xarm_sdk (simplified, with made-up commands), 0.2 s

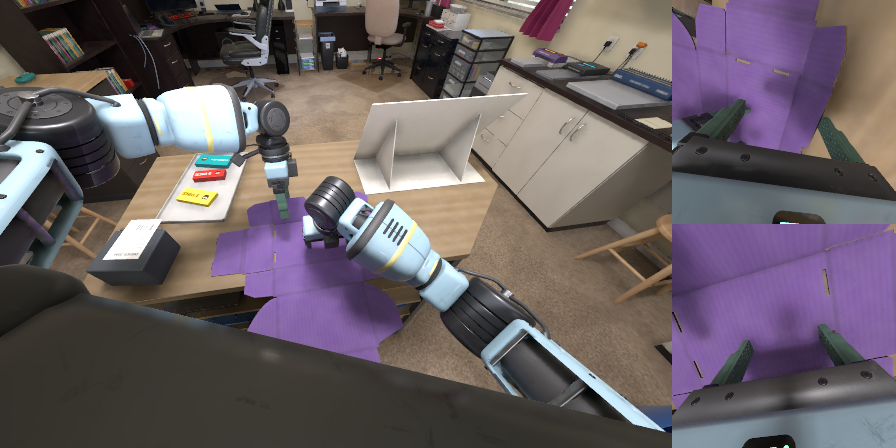R 485 105 17, 25 10 -96, 36 -93 0, 91. L 538 234 77, -27 -10 -96, 89 36 -29, 103. Base. Head 12 51. Camera 158 15 504, 62 13 -77, 21 -98 0
right.set_servo_cartesian([484.6, 104.5, 16.8, -179.9, -15.5, 20.8])
right.set_gripper_position(706)
left.set_servo_cartesian([538.3, 233.9, 77.1, -163.3, -0.2, 111.8])
left.set_gripper_position(793)
base.move(0.0, 0.0, 0.0)
head.move(12.0, 50.9)

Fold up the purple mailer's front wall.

right.set_servo_cartesian([487.3, 105.4, 3.9, -179.1, -15.7, 20.2])
right.set_gripper_position(703)
left.set_servo_cartesian([541.0, 232.6, 79.5, -155.7, 0.0, 110.8])
left.set_gripper_position(773)
